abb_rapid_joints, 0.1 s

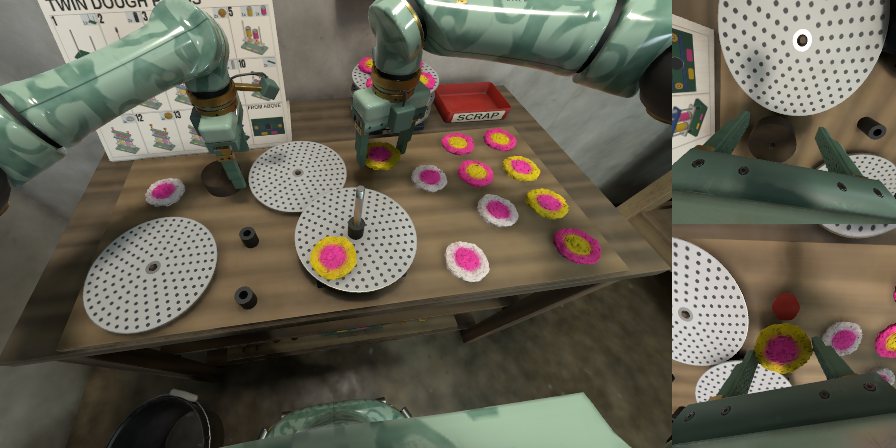R joints 112 29 -97 87 -117 105 9, 581 -141 92, 0 -1 -100, 27 -96 1, 75. L joints 97 23 -78 77 121 -119 4, 608 129 70, 0 0 -100, -100 -1 0, 92. Torso joints 191. Base. Head -7 56. Camera 206 -9 430, 55 -7 -83, -12 -99 0
T_ROB_R: MoveAbsJ [112.1,29.0,-97.0,87.2,-117.4,104.7,9.1], vmax, fine, tool0;
T_ROB_R: g_MoveTo 75.1;
T_ROB_L: MoveAbsJ [97.3,23.5,-78.3,77.5,121.0,-119.1,3.6], vmax, fine, tool0;
T_ROB_L: g_MoveTo 91.7;
Set_torso [190.6];
Set_base [0.0,0.0,0.0];
Set_head [-6.9,56.2];

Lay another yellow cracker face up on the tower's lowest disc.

T_ROB_R: MoveAbsJ [112.5,24.8,-96.2,94.2,-116.5,104.5,7.1], vmax, fine, tool0;
T_ROB_R: g_MoveTo 72.8;
T_ROB_L: MoveAbsJ [97.3,23.5,-78.3,77.6,121.0,-119.0,3.6], vmax, fine, tool0;
Set_base [-0.1,0.0,0.0];
